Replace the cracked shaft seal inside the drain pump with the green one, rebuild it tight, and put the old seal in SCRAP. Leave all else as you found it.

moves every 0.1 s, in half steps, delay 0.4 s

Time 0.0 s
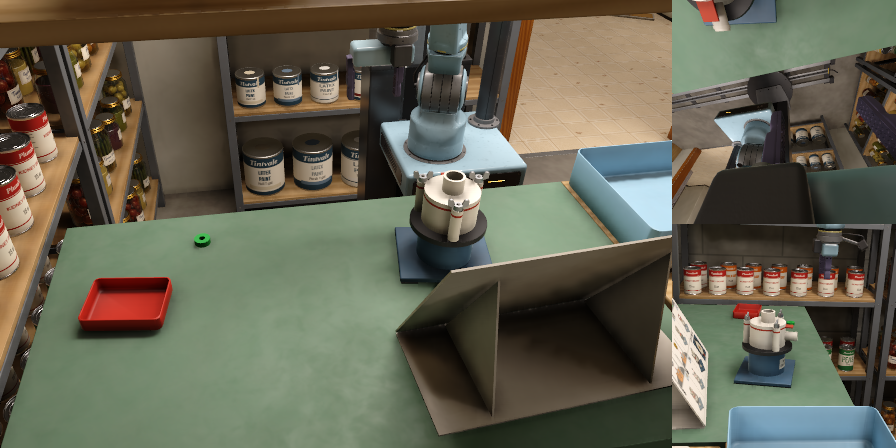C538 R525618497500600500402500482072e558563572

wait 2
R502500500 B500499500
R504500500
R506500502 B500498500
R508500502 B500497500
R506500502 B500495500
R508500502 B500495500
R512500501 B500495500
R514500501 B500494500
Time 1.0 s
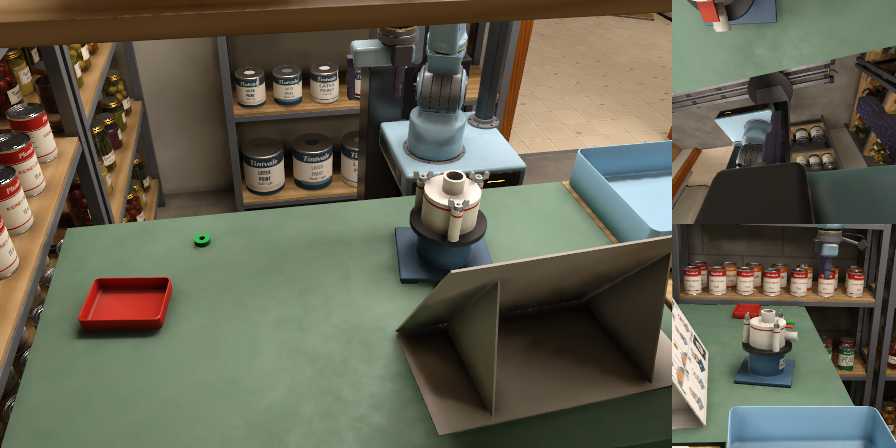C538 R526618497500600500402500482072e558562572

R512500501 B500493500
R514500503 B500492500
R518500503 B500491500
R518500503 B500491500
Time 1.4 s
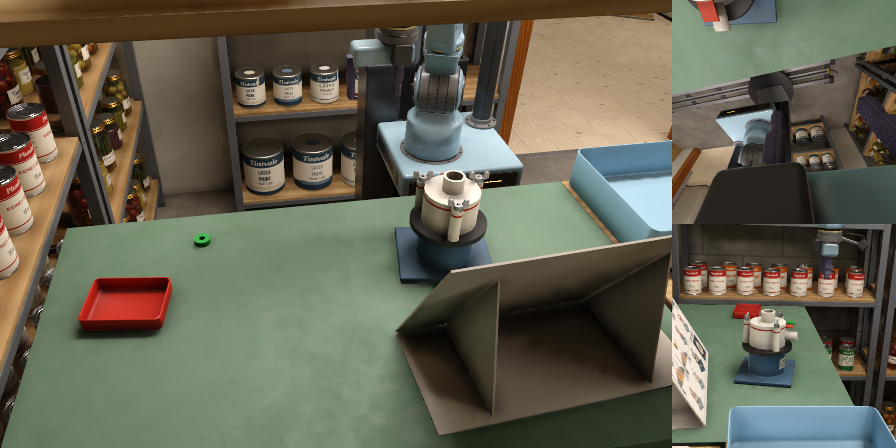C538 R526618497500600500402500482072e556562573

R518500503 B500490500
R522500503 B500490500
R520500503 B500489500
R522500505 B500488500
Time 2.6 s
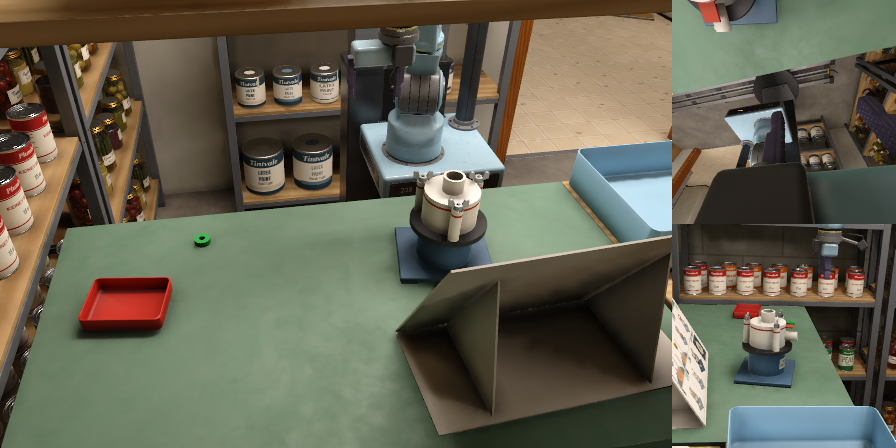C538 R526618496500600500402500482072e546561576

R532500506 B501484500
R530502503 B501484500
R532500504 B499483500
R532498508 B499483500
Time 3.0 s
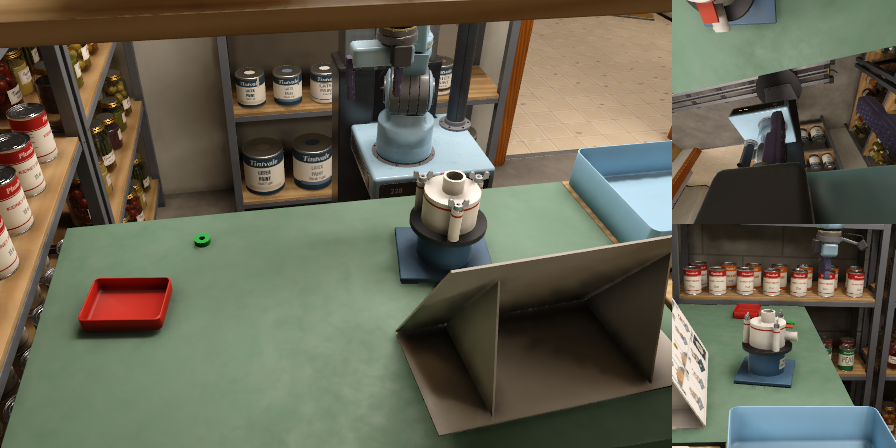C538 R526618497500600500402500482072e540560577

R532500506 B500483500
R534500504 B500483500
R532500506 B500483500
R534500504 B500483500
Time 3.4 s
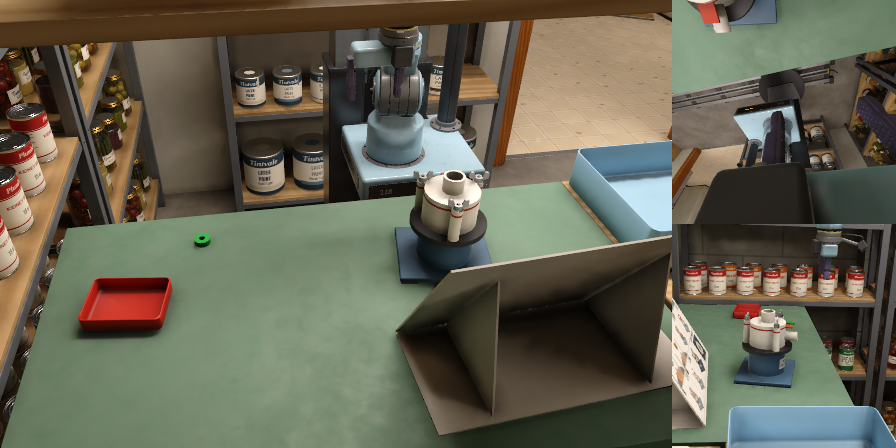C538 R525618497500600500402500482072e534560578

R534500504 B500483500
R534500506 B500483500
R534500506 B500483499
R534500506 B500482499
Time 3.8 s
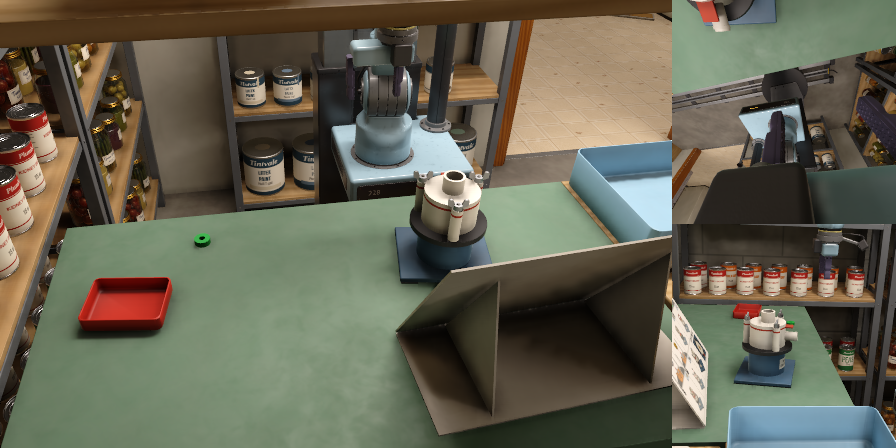C538 R525618497500600500402500482072e528560578

R532500504 B500482500
R532500504 B500483500
R534500506 B500483500
R532500506 B500483500
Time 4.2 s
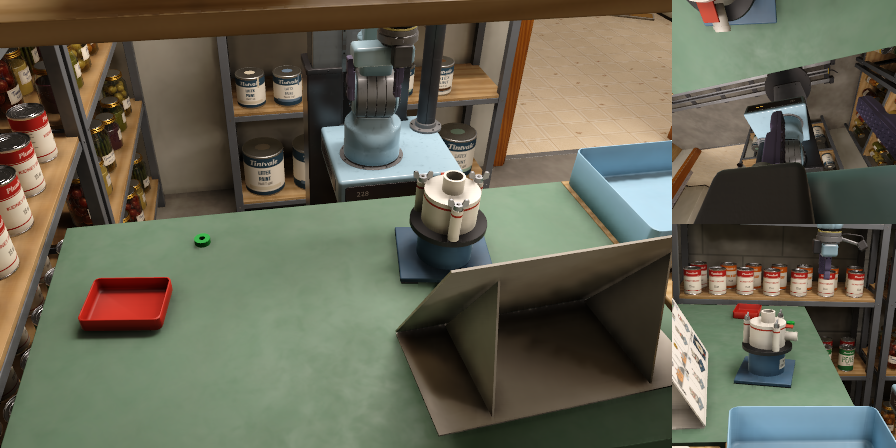C538 R525618497500600500402500482072e521559578

R532500504 B500483500
R534500504 B500484500
R532500504 B500484500
R530500506 B500484500
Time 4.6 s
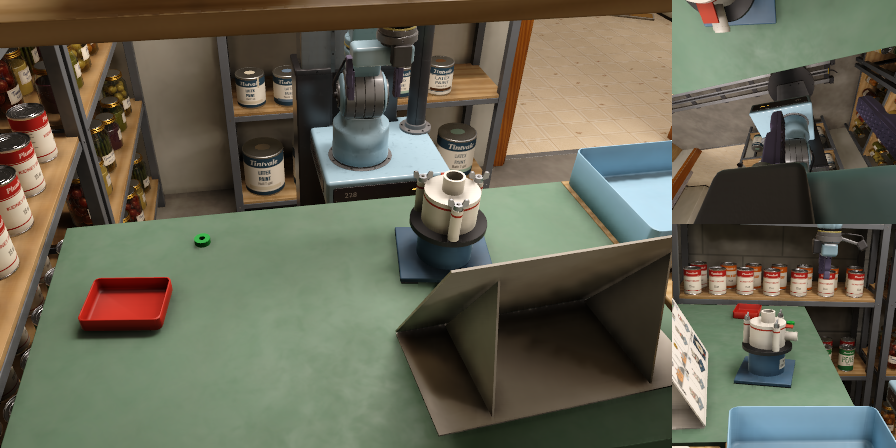C538 R525618497500600500402500482072e514559578

R530500506 B500485500
R528500505 B500485500
R528500503 B500485500
R526500505 B500486500
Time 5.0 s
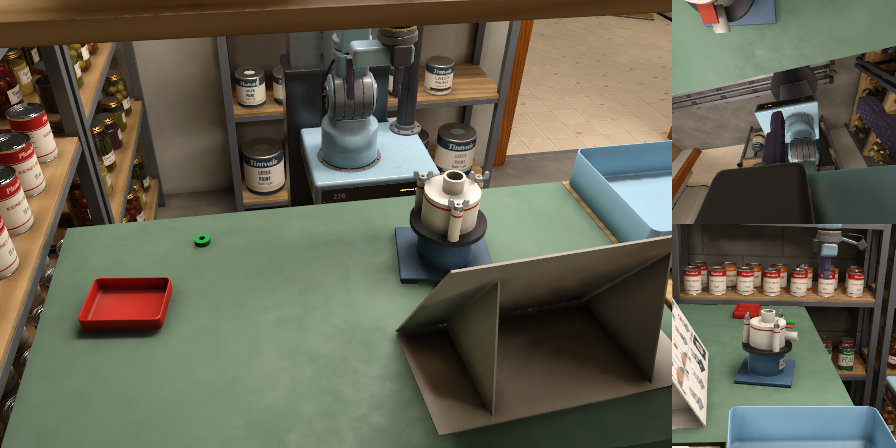C538 R525618496500600500402500482072e508559576

R528500505 B500487500
R526500505 B500487500
R524500503 B499487500
R524500505 B500488500
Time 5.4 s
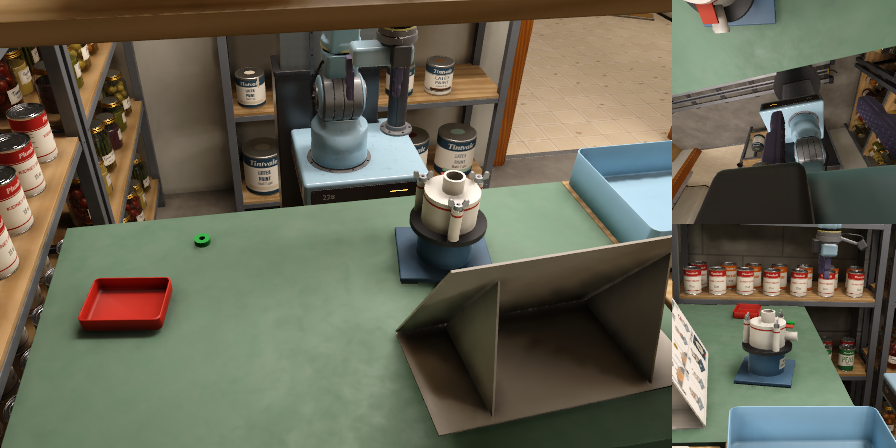C538 R525618496500600500402500482072e503559575

R522500505 B501488500
R522500501 B500489500
R520498505 B499490500
R520500503 B499491500
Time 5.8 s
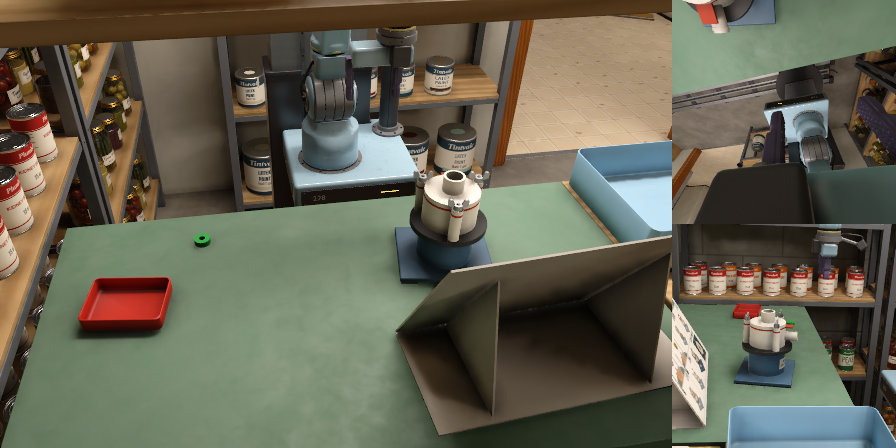C538 R525618497500600500402500482072e498559574

R516502503 B500491500
R514502501 B501491500
R514500501 B500492500
R514500501 B499493500
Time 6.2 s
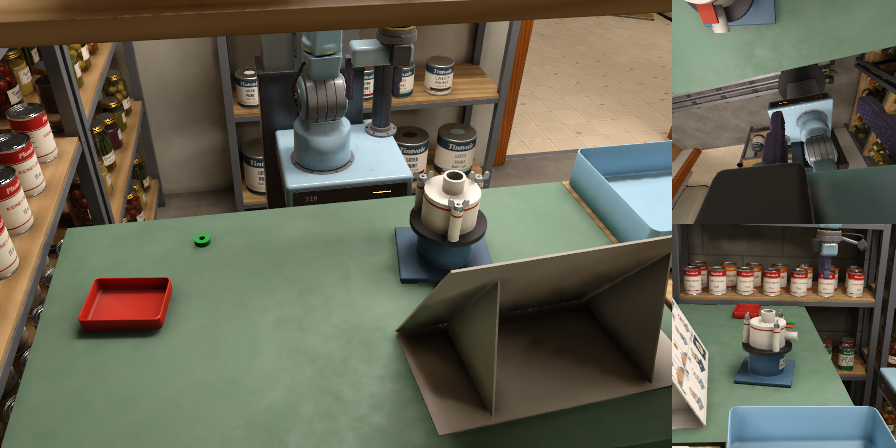C538 R525618497500600500402500482072e494560573

R512500503 B500494500
R510500501 B501495500
R508500502 B500496500
R508500502 B499497500
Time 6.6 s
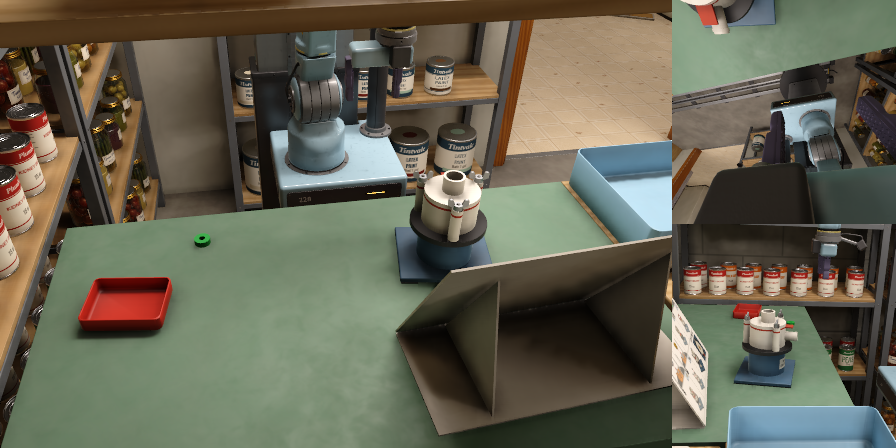C538 R525618497500600500402500482072e491560571

R506500502 B500497500
R504500500
R502500500 B500498500
hold
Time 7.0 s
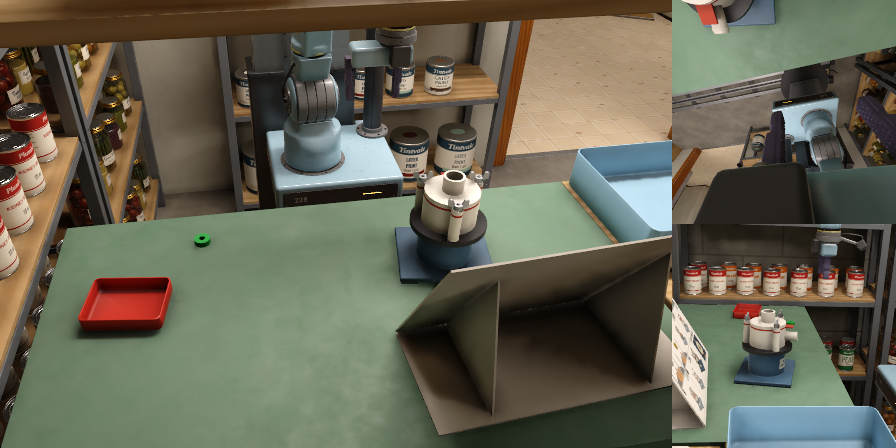C538 R525618497500600500402500482072e490560571

R500500500
hold
hold
hold
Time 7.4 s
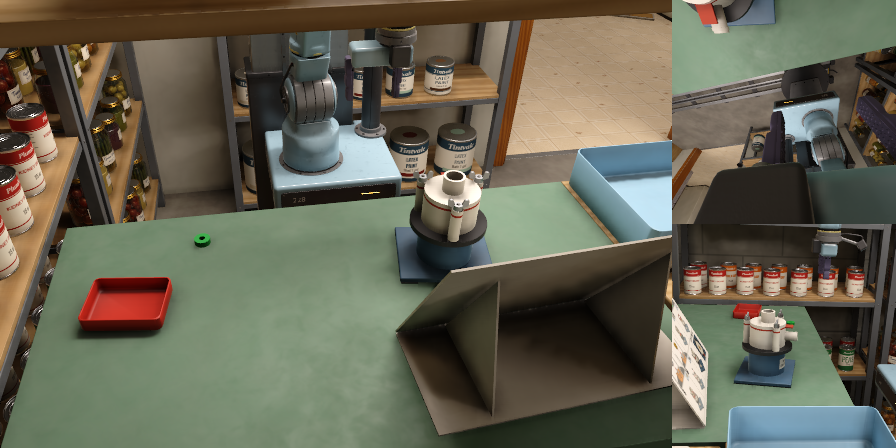C538 R525618496500600500402500482072e489560570

R505506486500520500460
R510514467500544500460
R515522449500568500460
R521526439500586500465
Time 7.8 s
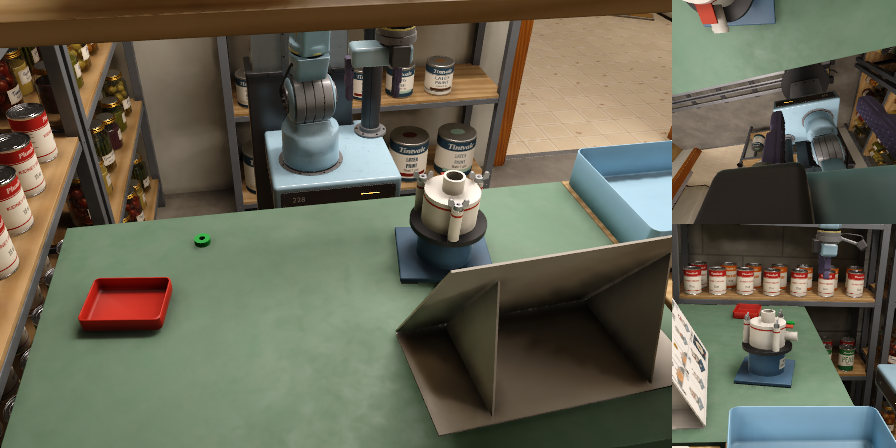C538 R525618497500600500402500482072e489560570

R523528433500594500500
R523530431500598500500
R523530431498600500500
R525530431498600500500
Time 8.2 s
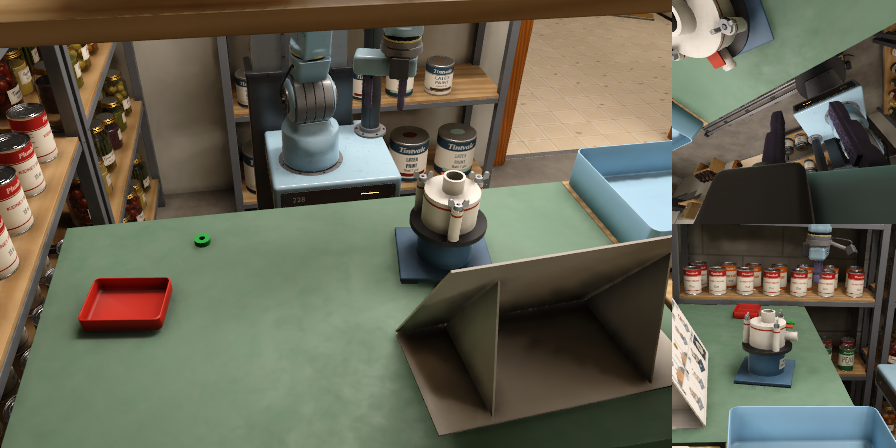C538 R529623485500600500408500538024e493562560

R523528435500596500500
R519526441500584500500
R514520455498562500500
R509510474498538500500
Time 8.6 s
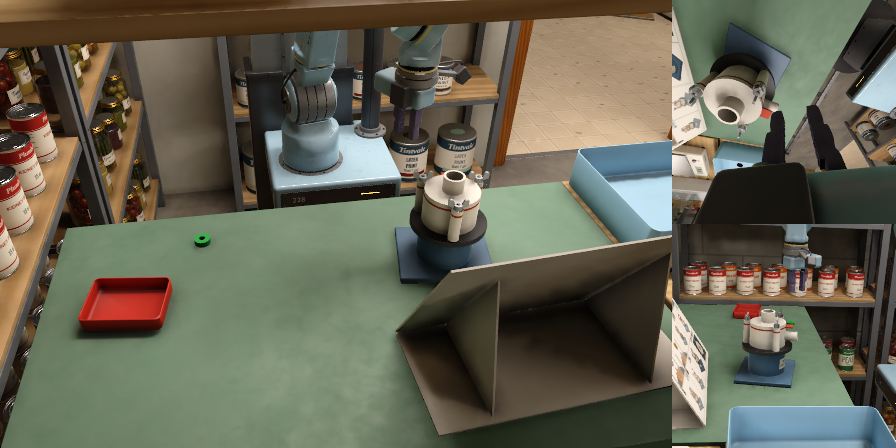C538 R534630470500600500459500591024e500568546

R503504488498518498500
R502502496500506498500
hold
hold
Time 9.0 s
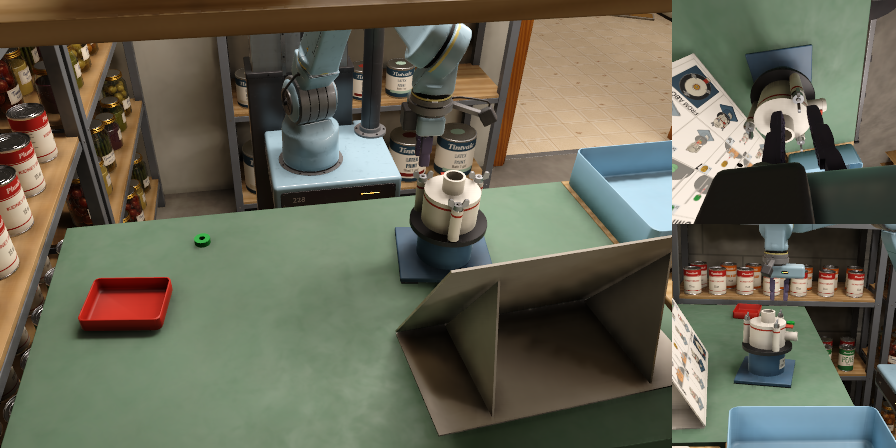C538 R537633462499600500497500600024e506573537

hold
hold
hold
hold
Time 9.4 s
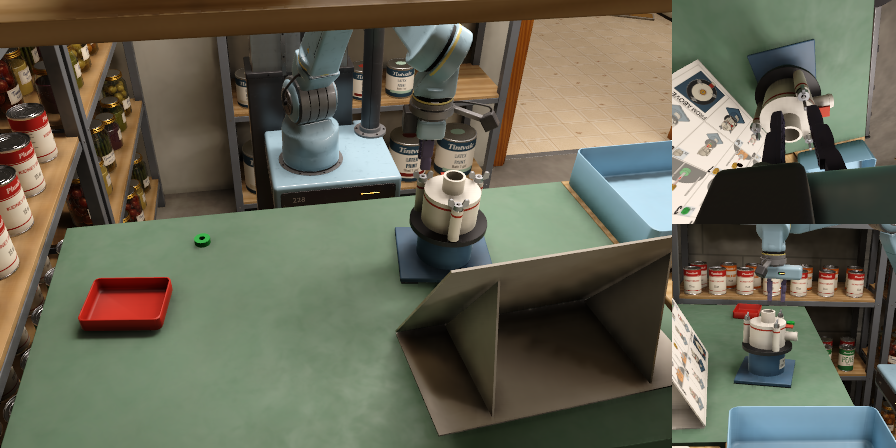C538 R537634461500600500500500600024e506573536

R501516510
R503532518
R505540518
R503538510
R500530508
R500518508500500500477
R500508506
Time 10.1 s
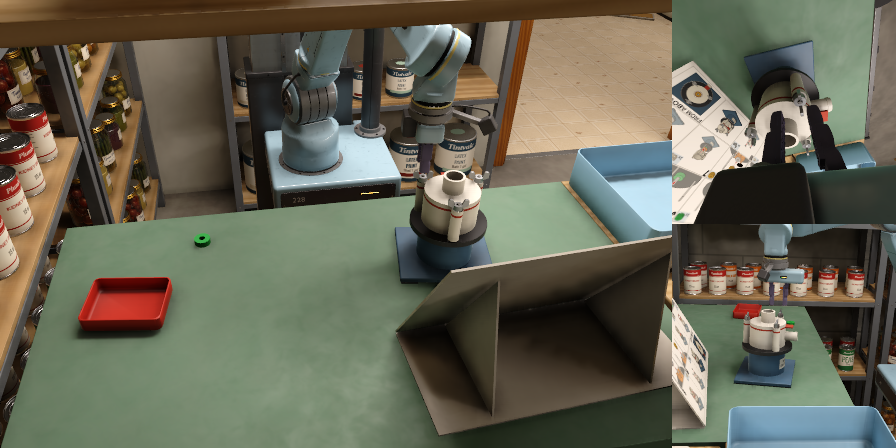C538 R537638463500600500500500600024e506573538

R500502504
hold
hold
hold
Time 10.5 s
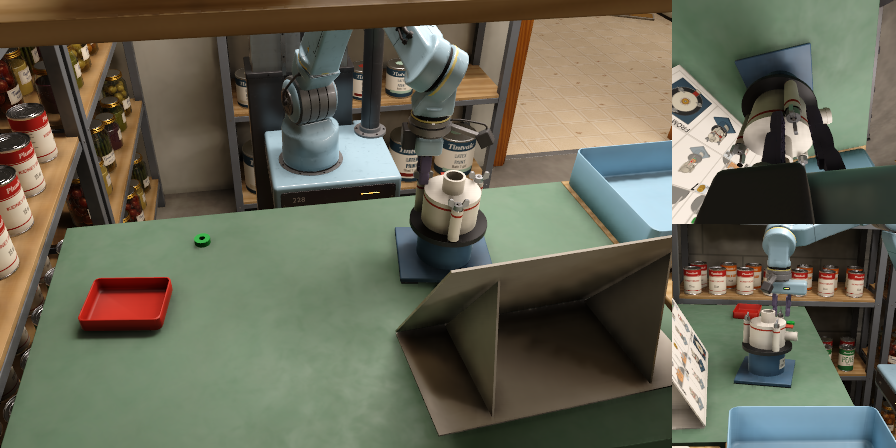C538 R538644465500600500500500600015e506572538

R502500500500454500500
R506500502500408502500
R506500502500392502500
R506500504500390500500
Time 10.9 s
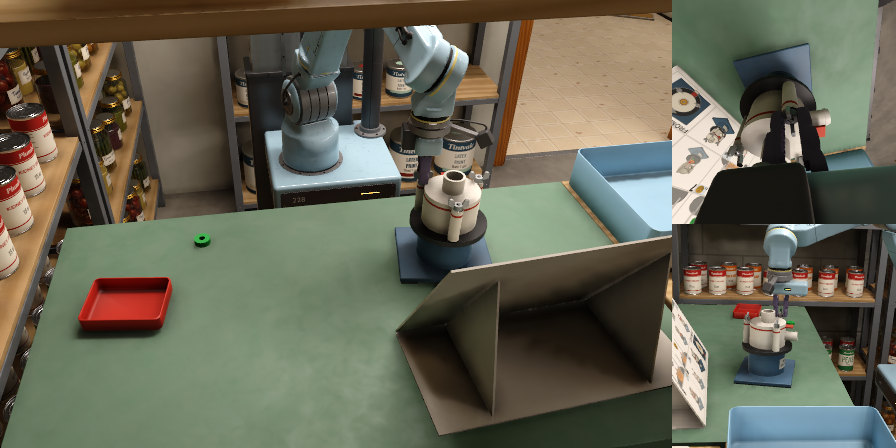C538 R538644466500600500500500600014e506572539

R504502506502390500500
R502502506502392500500
R502502506500424500500
R500502504500468502500
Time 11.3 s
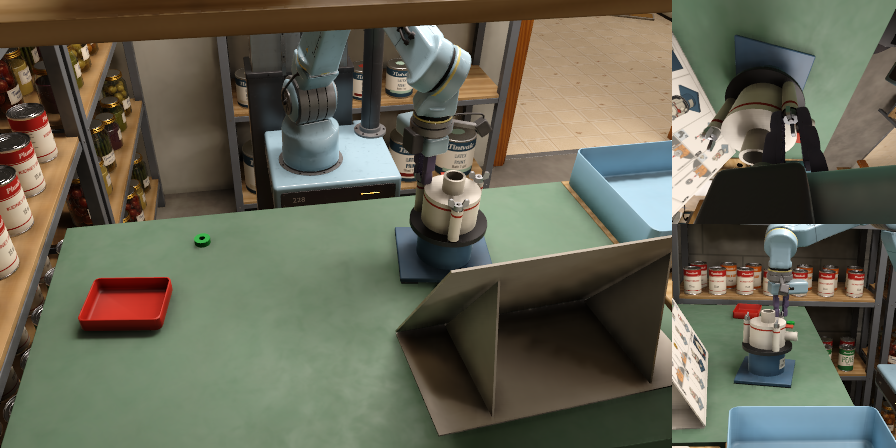C538 R539644466500600500440500580014e503572537

hold
hold
R498502502502500500518
hold
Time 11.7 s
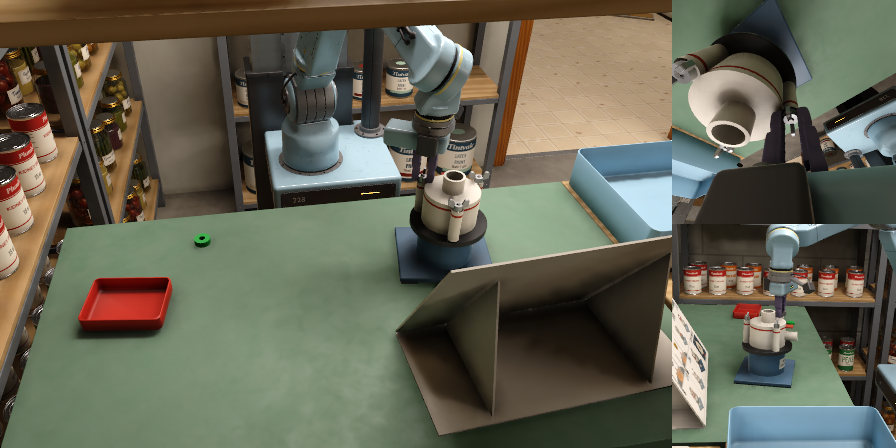C538 R539644467500600499404500526014e501572536

hold
hold
R498500500
hold
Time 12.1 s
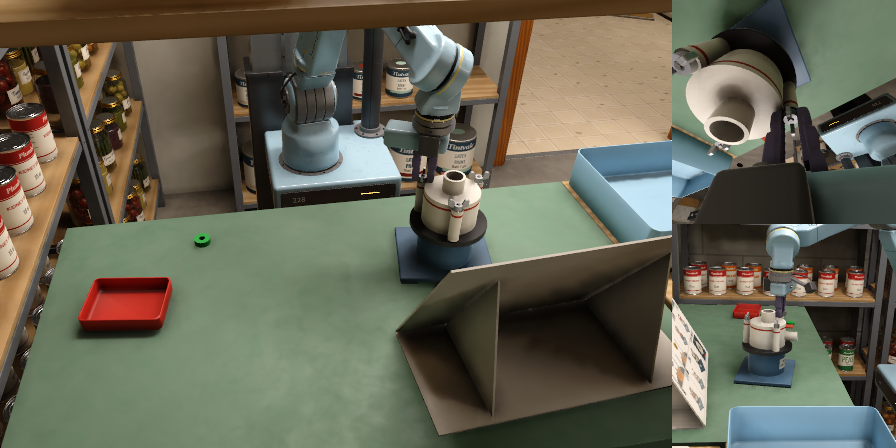C538 R540644467500600500403500525017e501572536

hold
R504498502
R504496510
R497496526
R486498533
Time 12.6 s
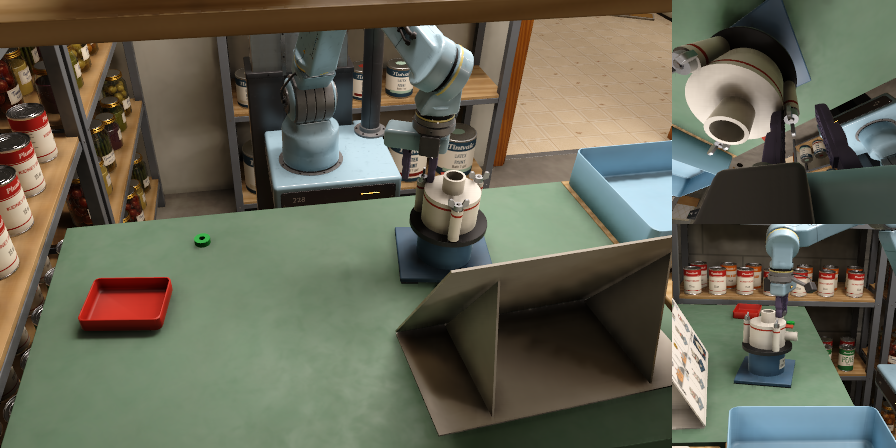C538 R540644467500600500403500525032e501572536

R465498522
R454498498
R466500470
R486500455
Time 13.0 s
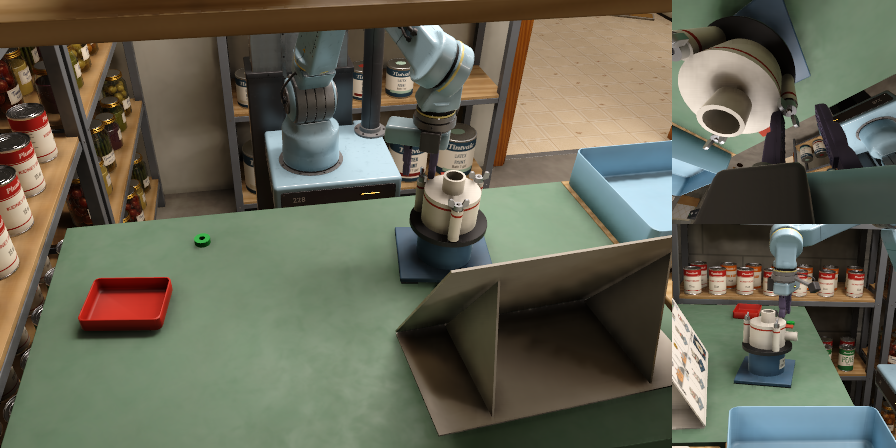C538 R538643472500600500403500526032e500570540

R512502455
R533502472
R544500504
R537500528
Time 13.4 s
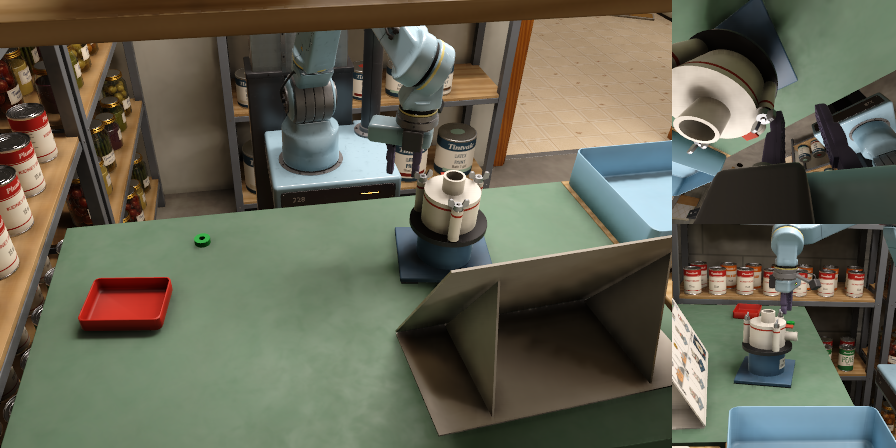C538 R533643465500600500403500526032e498571538

R518500547
R493500554
R467500528
R452500500
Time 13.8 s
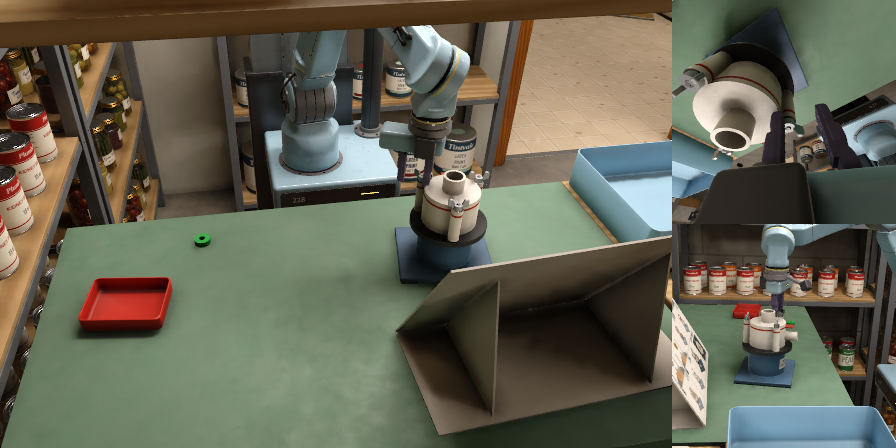C538 R539643465500600499403500526032e501573536

R465500472
R484500455
R512500455
R535500472
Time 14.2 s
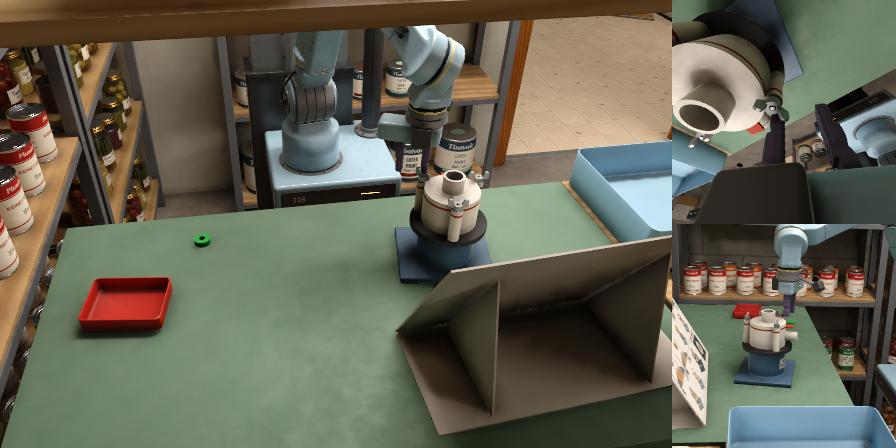C538 R535643471500600500403500526032e498569541

R544500504
R537500528
R518500547
R495502554
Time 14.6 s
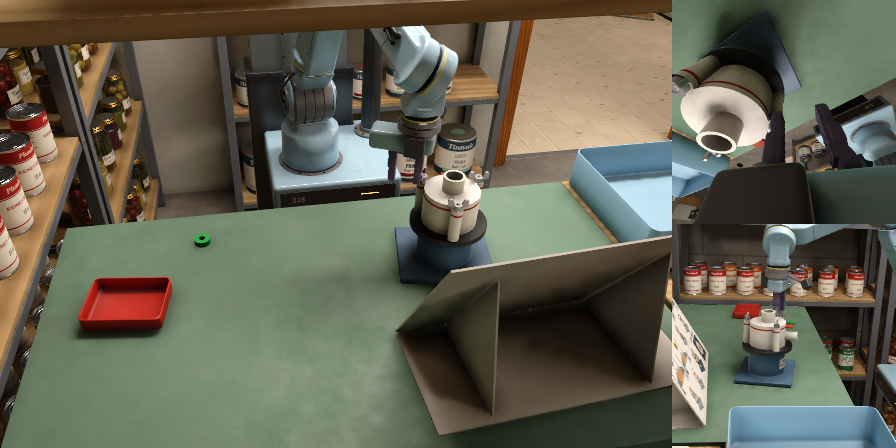C538 R536643463500600500404500526032e500573535

R467500528500500500500
R454498500
R465498472
R482500455
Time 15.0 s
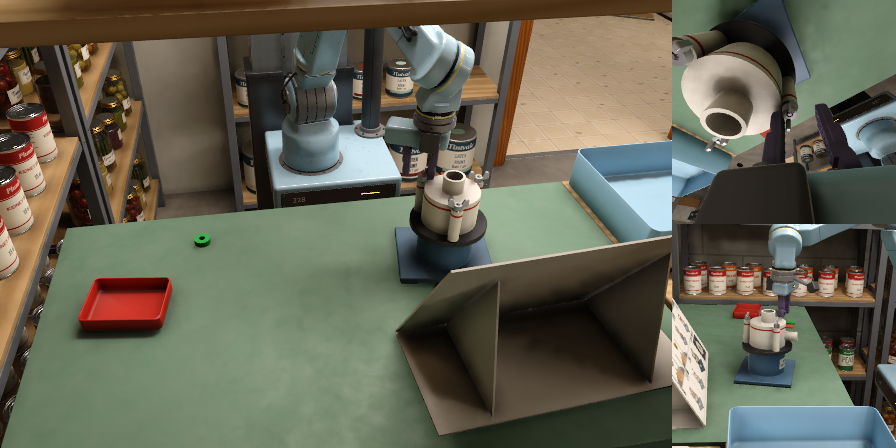C538 R539643471500600500403500526032e501570540

R510502453
R533502472
R544500502
R539500528
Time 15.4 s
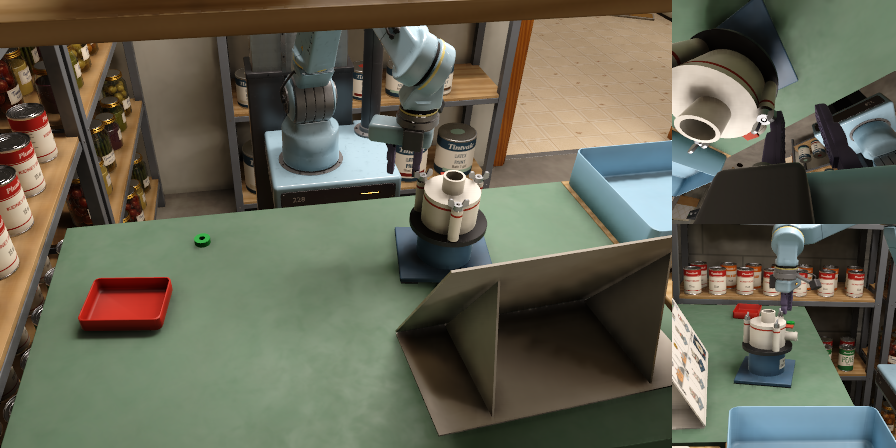C538 R532643467500600500403500526032e498571538

R518500547
R493500552
R465500528
R454500498e474492505
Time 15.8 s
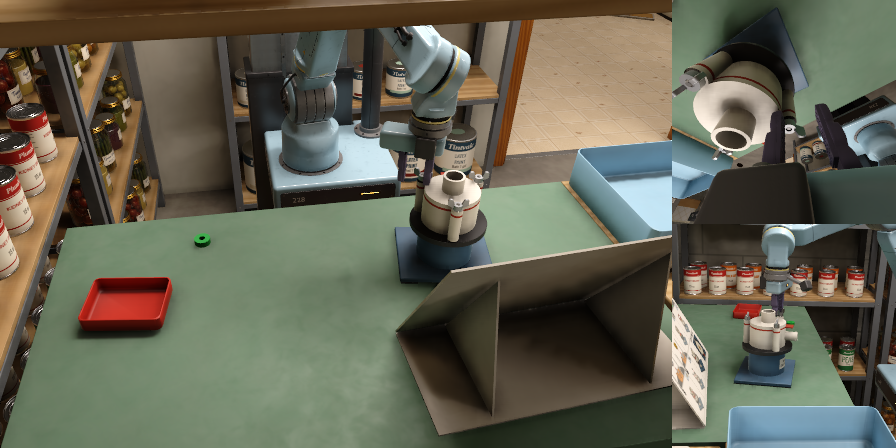C538 R539643465500600499404500526032e502573536

R464500470
R484500455
R514500457
R535500472
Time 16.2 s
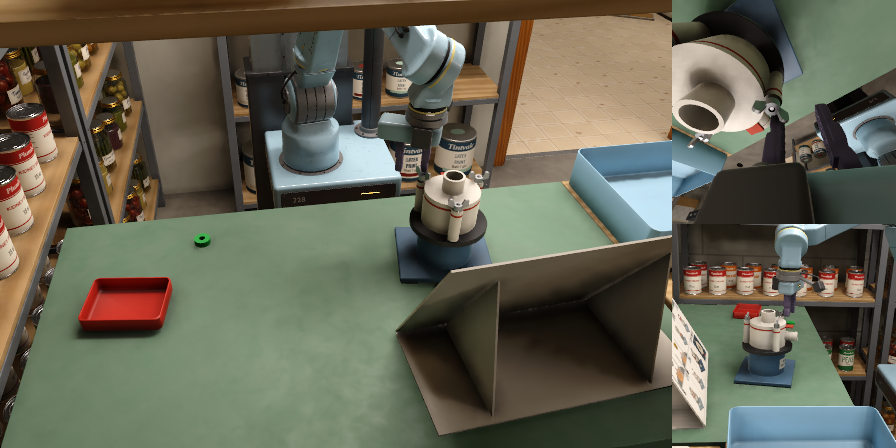C538 R535643471500600500403500526032e498569541

R542500502
R535500524
R522500531
R509500526502500500490
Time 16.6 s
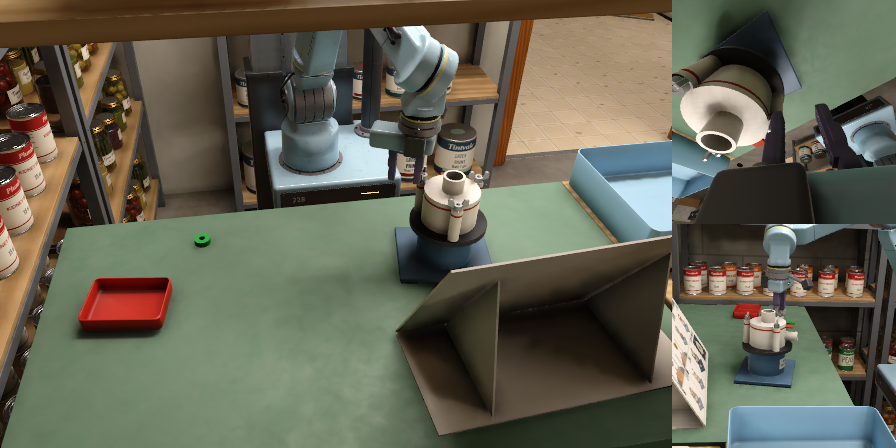C538 R537643463500600500403500526032e500573535

R494498502
R492500492500500500471
hold
hold
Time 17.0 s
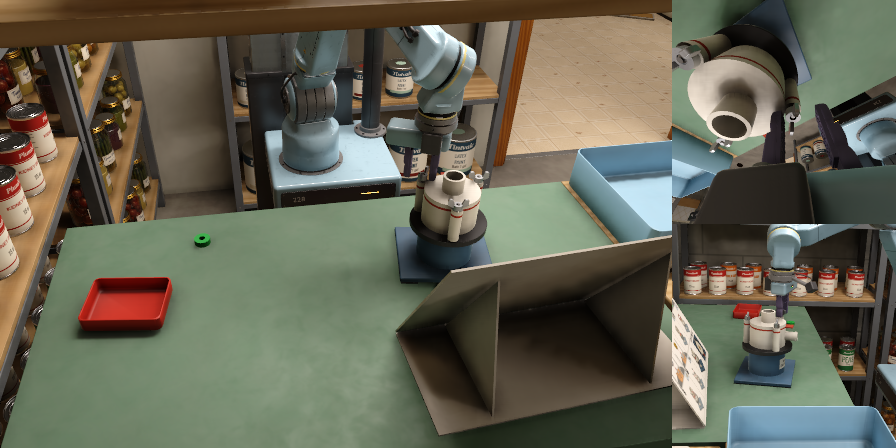C538 R540643468500600500404500526024e501572537

R498500498
hold
hold
R498500498500492500500
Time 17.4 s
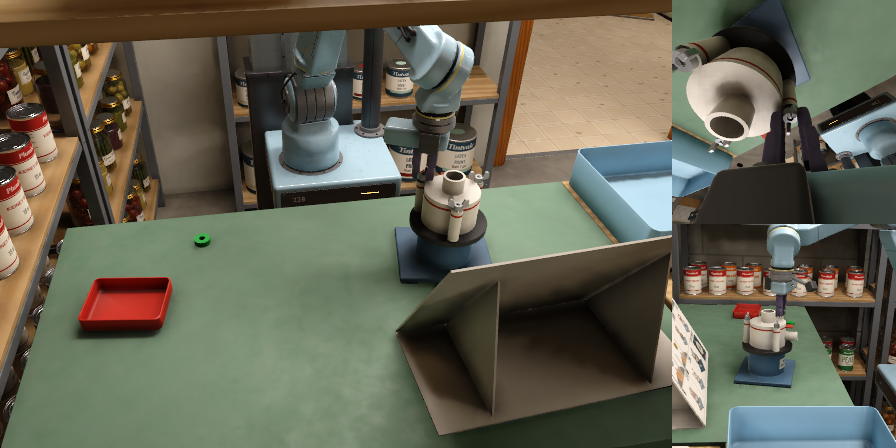C538 R539643467500600500403500526013e501572537

R498496500500466500500
R500494502500442500500
R498492502500432500500
R498494502500438500500
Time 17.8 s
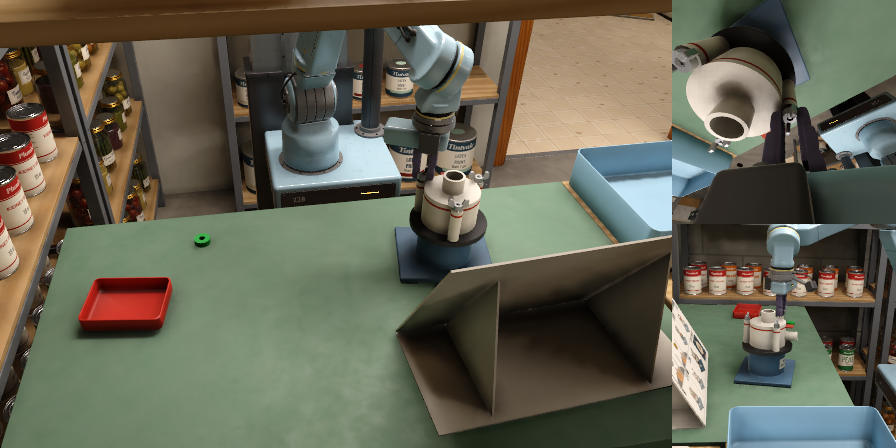C538 R539643467500600500403500524013e501572537

R500496500500466500500
hold
hold
R498480502
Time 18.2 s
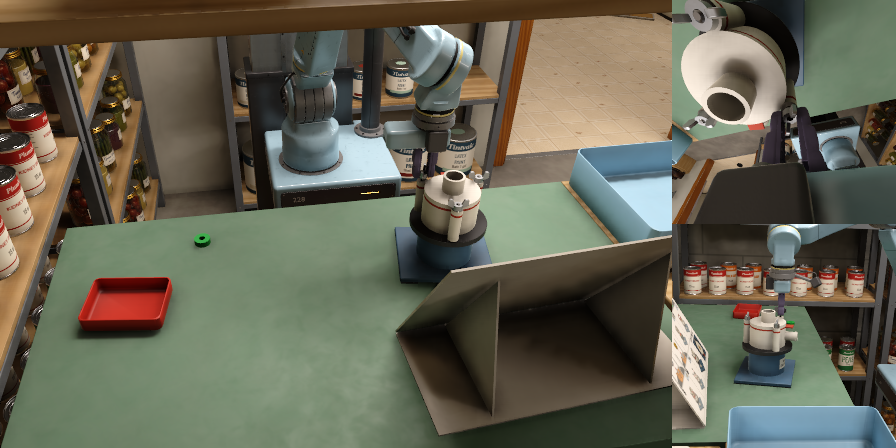C538 R539642468500600500402500479013e498572536

R498466508498504500500
R495480528498516500500
R494504544500528500500
R492524548500534500500
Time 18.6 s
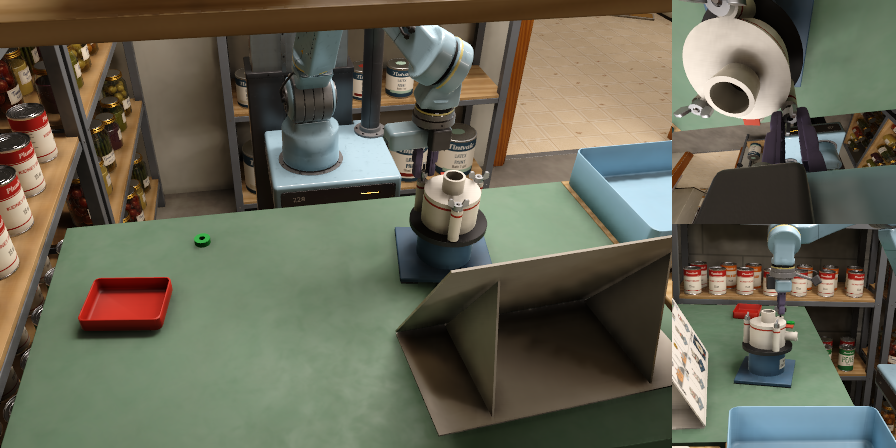C538 R539640468500600500403500475013e498571537

R494542542500538500500
R494568544500548500500
R493590550500558500500
R493604552500564500500
